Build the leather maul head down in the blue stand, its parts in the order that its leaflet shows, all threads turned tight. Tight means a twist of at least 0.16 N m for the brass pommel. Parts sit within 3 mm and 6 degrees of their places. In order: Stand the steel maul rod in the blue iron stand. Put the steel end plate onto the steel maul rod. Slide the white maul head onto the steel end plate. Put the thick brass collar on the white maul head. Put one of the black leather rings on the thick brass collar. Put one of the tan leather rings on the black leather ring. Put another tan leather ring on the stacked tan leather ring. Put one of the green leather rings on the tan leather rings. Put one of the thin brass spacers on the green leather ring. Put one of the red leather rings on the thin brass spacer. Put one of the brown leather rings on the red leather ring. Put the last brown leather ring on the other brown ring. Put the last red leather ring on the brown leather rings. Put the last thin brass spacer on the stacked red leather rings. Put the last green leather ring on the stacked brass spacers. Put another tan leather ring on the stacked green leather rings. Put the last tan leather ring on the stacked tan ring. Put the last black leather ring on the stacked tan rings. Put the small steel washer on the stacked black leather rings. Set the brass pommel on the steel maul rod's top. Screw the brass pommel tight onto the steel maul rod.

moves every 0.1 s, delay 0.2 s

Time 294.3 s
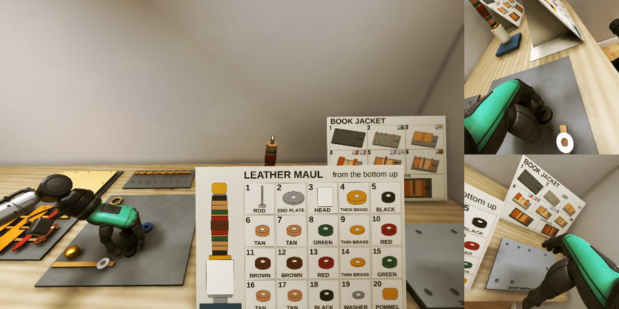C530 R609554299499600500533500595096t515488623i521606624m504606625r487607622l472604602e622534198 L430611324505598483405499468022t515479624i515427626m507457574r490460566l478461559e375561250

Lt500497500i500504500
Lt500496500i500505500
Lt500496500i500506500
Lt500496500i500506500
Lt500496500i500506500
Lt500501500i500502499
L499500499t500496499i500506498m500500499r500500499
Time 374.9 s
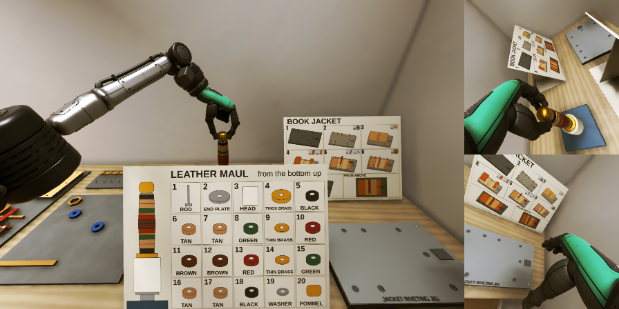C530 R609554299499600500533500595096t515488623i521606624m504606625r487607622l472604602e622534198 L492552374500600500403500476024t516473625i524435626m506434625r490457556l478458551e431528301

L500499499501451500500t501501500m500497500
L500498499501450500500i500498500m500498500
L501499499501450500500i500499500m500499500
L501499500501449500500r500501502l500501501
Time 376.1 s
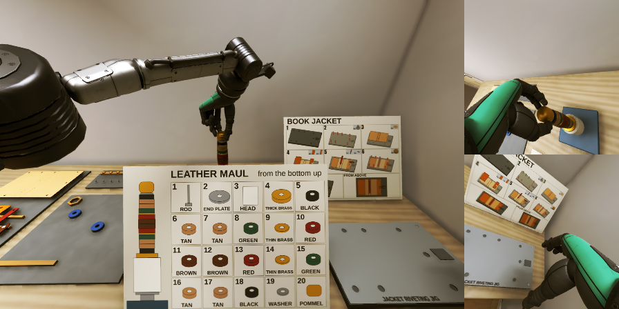C530 R609554299500600500532500595096t515488623i521606624m504606625r487607622l472604602e622534198 L491552374500600500568500426029t515475625i524431626m507431625r490461564l478461558e443513297

Lr500499502
hold
L501500499l500500501
Lt500497500i500503500m500502500
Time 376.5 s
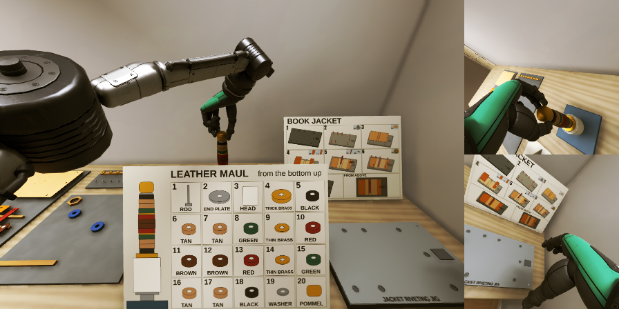C530 R609554299500600500532500595096t515488623i521606624m504606625r487607622l472604602e622534198 L492552374500600501577500436030t515475625i524431626m507431625r490459566l479461559e451514297

Lt500494500i500507500m500505500
L499500499t500494500m500506500
Lt500497499i500503499m500501499
L499500500499501500500t501490497i499504498m499503498r500500498l500499499
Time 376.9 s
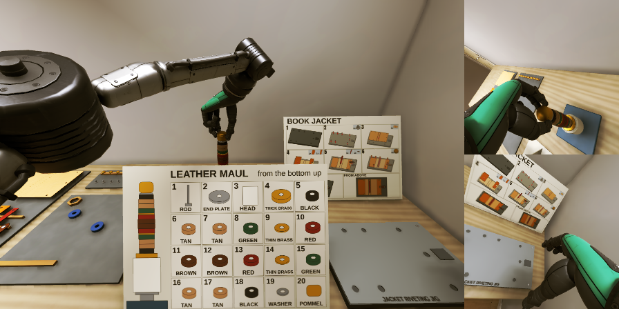C530 R609554299499600500533500595096t515488623i521606624m504606625r487607622l472604602e622534198 L492552374500600501577500436024t515473625i524435626m507434626r490459566l479461560e451514297

L500500500t502483495i499507497m499506497r500500497l501500497
L501500500500502500500t502481494i499509497m500508497l501500497
L500500500500517500500t502483495m500508497r500500497l501500497e479493499
L499500500500536500500r500500497l500500497
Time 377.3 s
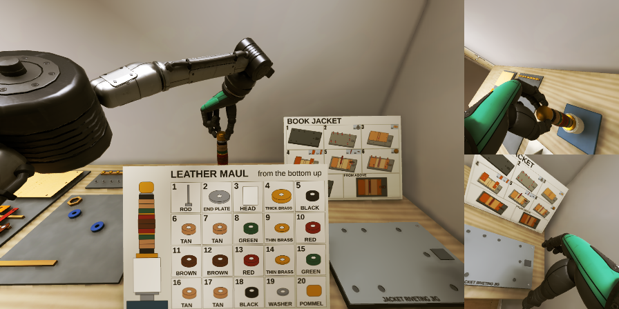C530 R609554299499600500533500595096t515488623i521606624m504606625r487607622l472604602e622534198 L492552374500600500576500435022t515471624i524434625m506433625r490459564l479461558e451514297

L498500499500547500500t500484495
L499500499500550499500r500500497l500500498
L500500500499551499500e456509496
L500500500499551500500i498510497r499500497l500499498
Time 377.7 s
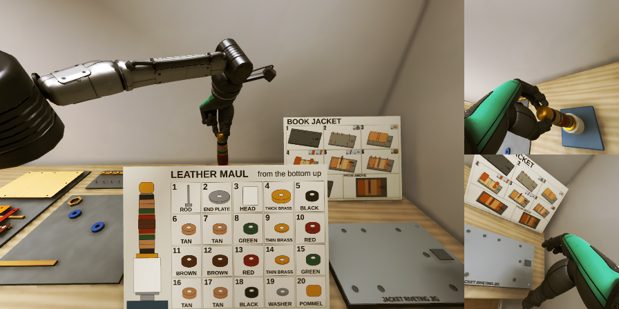C530 R609554299499600500532500595096t515488623i521606624m504606625r487607622l472604602e622534198 L492553374499600500534500406022t516471624i524435625m506434625r491460561l479461555e436513297

L501501500499551500500
L500501500500551499500
L499501501500550499500t500483495i498509498r500499498l500499499e493519504
L499501501499550499500
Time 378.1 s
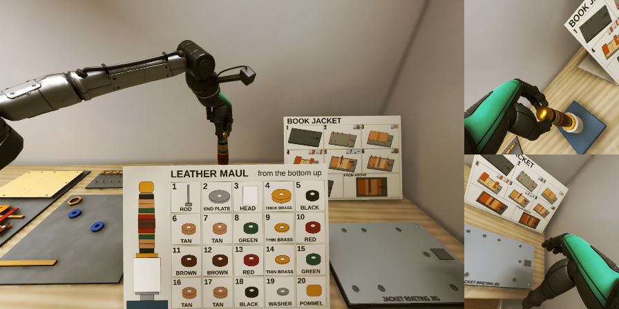C530 R609554299499600500532500595096t515488623i521606624m504606625r487607622l472604602e622534198 L492552374499600500461499408022t516471624i524435625m506434625r490460558l479460552e421518296

L501501500499551499500
L501501500499550499500m500507498r500498499l500499499
L501501499500534499500
L501501499500515500500
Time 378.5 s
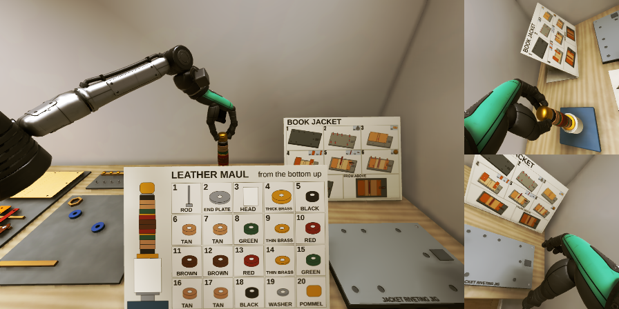C529 R609554300499600500533500595096t515488623i521606624m504606625r487607622l472604602e622534198 L492552374500600500410500457022t516471624i523435626m506434625r490459556l478459551e423527299

hold
hold
hold
Lt500486496i499508498m500506498
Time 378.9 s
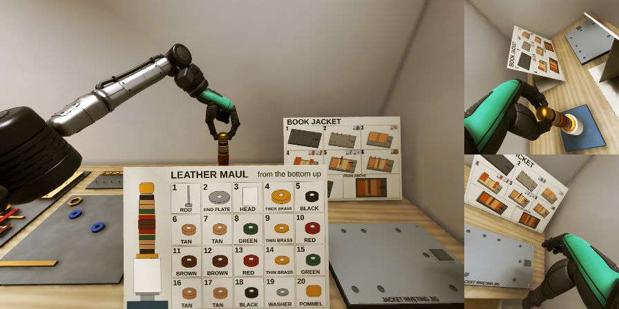C529 R609554300500600500533500595096t515488623i521606624m504606625r487607622l472604602e622534198 L492552374500600500402500478022t515471624i523435626m506434625r490457556l478458551e431528301

L500501501500496500500t500494498i500503499m500503499
L499501501500478501500t500501500i500499500m500499500
L499501500500460501500t500501500e464492490
L499500499501451500500t501501500i500498500m500498500
L500500499501449500500t501501500i500497500m500498500
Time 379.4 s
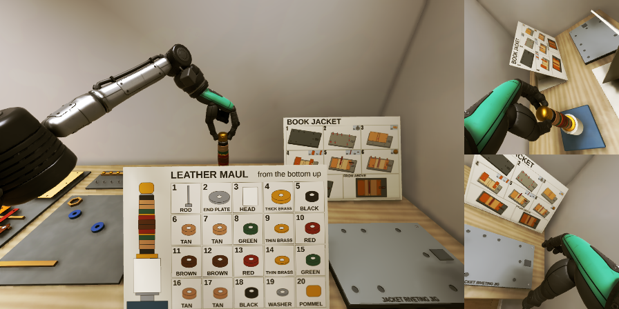C530 R609554300499600500533500595096t515488623i521606624m504606625r487607622l472604602e622534198 L492553374500600500406499466024t515473624i524434625m506433625r490457556l478458551e427528300

L501498500501449500500m500498500e496476491
L501499500501449500500m500499500
L501499500501449500500m500501500r500501502l500501501
L500499500501449500500t500501500m500501500r500503503l501503503
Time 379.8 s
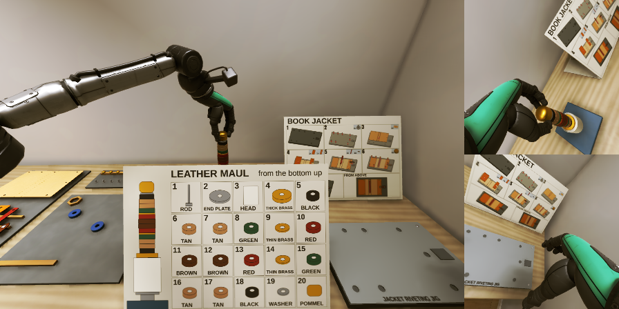C530 R609554299500600500532500595096t515488623i521606624m504606625r487607622l472604602e622534198 L492553374499600500452499412029t515475624i524431626m506431625r490457556l478458551e419520296

L500498501501449500500r500502506l501502505e540485503
L500499500500449500500r500501504
L501498499500449501500
L501499499500452501500m500499500r500500502l500500502
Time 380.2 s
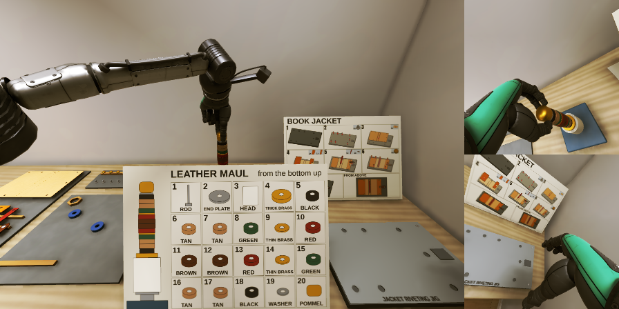C530 R609554299500600500533500595096t515488623i521606624m504606625r487607622l472604602e622534198 L492553374500600500524500403029t515475624i524431626m506431625r490460559l478461554e430513296

L501500499500470500500
L501501498499489500500r500500502l500500502
L499500499499498500500r500500502
Lr500500502l501500502
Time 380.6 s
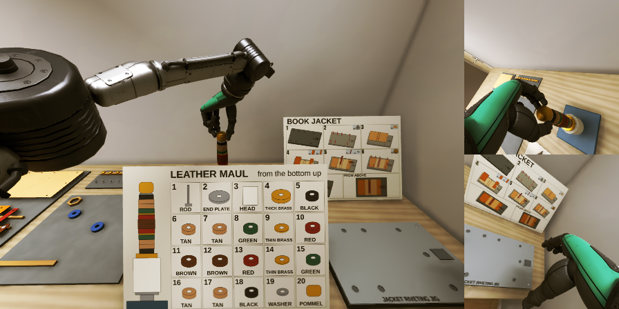C530 R609554299499600500533500595096t515488623i521606624m504606625r487607622l472604602e621534198 L492552374500600501576500435030t515475624i524431626m506431625r490460563l478461557e449514297

Lr500500502
Lt500498500i500503500m500502500
L500500500t500496500i500506500m500505500
L499500500t500496500i500506500
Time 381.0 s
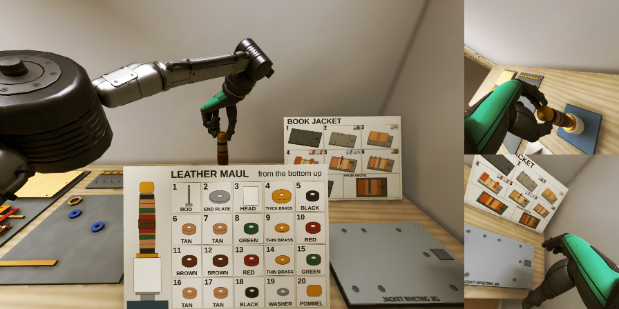C530 R609554299500600500532500595096t515488623i521606624m504606625r487607622l472604602e622534198 L492552374500600500577500436030t515475624i524431626m506430625r490460565l479461559e451514297

L498500500500501500500t500501500i500501500m500505500
Lt500495499i499503499m500501499
Lt501486496i499507498m500504498r500500498l500500498
L501500500500504500500t502479494i499510497m500507497r500500497e496495498
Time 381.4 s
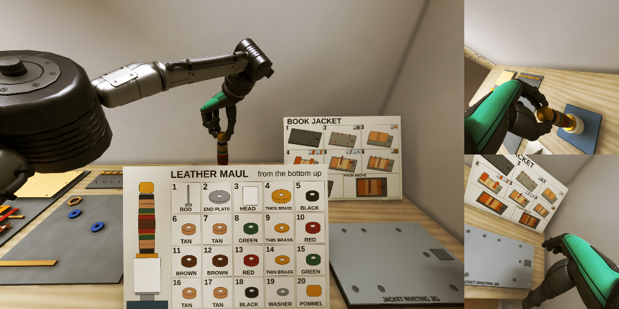C530 R609554299499600500533500595096t515488623i521606624m504606625r487607622l472604602e622534198 L491552374500600500577500436025t515475625i524434626m506435625r490460566l479461559e450514297

L500500500500521500500m500508497r500500497l501500497
L500500500500539500500i498511497m500509497r500500497
L498500500500548500500t501480494i498512497r500500497l501499498
L499500500499551499500t501479493i498512496m499510496r500500497l500500498e450504495
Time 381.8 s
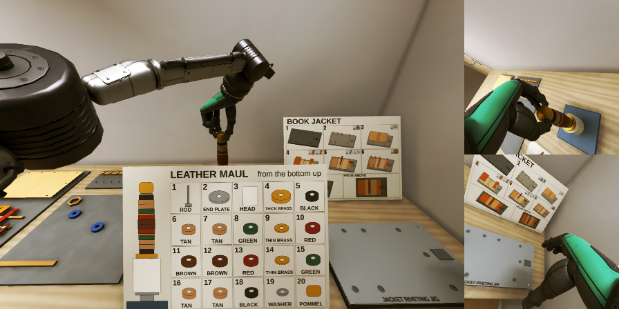C530 R609554299499600500533500595096t515488623i521606624m504606625r487607622l472604602e621534198 L491553374499600500562500422022t516472624i524435626m506435625r490460563l479461557e440512297

L500500500499551499500t501478493r500500497l500500498
L501501500499551500500l500500498
L500501500500551500500m500509497r500499497l500499498
L499501500500550499500e482520502
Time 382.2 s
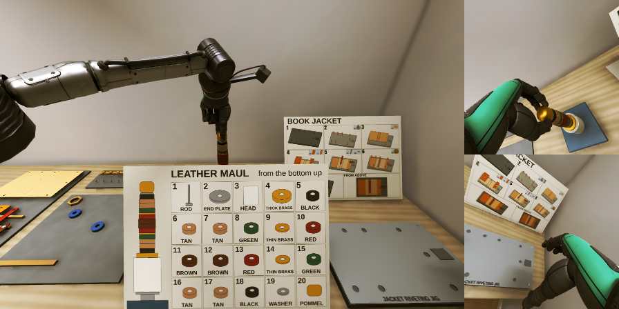C530 R609554299499600500532500595096t515488623i521606624m504606625r487607622l472604602e622534198 L492552374500600500503500400021t516472624i524436625m505436625r490460560l479461554e426514296

L499501500499550499500
L500501500499551499500r499499499l500499499
L500501500499551499500
L500501500499547499500
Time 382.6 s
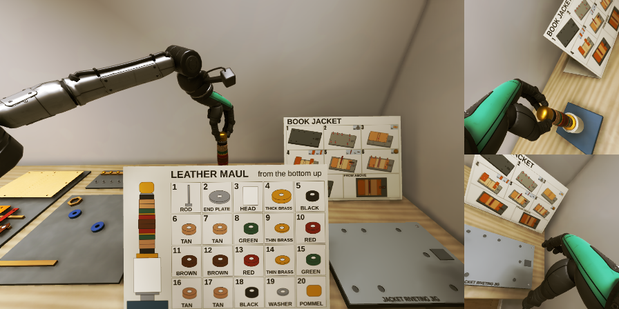C530 R609554299499600500532500595096t515488623i521606624m504606625r487607622l472604602e622534198 L491552374499600500435499424021t516472624i524436625m505436625r490459557l479460552e419522296

L501501500500530499500t500478493r500498499l500499499
L501501499500512500500
hold
hold
